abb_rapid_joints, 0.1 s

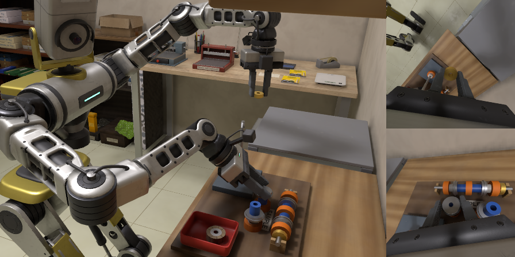R joints 78 26 -80 96 -143 69 62, 601 -42 70, 75 16 -65, 21 -98 0, 44. L joints 131 20 -129 58 -47 94 142, 537 198 234, 0 0 -100, 90 44 0, 29. Torso joints 338. Base. Camera 648 -786 554, -27 87 -41, 95 31 2
T_ROB_R: MoveAbsJ [78.0,25.8,-79.5,95.8,-143.1,69.5,62.2], vmax, fine, tool0;
T_ROB_R: g_MoveTo 43.7;
T_ROB_L: MoveAbsJ [131.3,20.1,-129.5,58.2,-46.7,93.8,142.0], vmax, fine, tool0;
T_ROB_L: g_MoveTo 28.9;
Set_torso [337.6];
Set_base [0.0,0.0,0.0];

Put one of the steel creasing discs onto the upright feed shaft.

T_ROB_R: MoveAbsJ [79.5,25.6,-78.5,96.2,-141.5,71.0,61.5], vmax, fine, tool0;
T_ROB_R: g_MoveTo 33.8;
T_ROB_L: MoveAbsJ [131.3,20.1,-129.5,58.3,-46.7,93.8,142.0], vmax, fine, tool0;
T_ROB_L: g_MoveTo 0.1;
Set_base [-0.1,0.0,0.0];
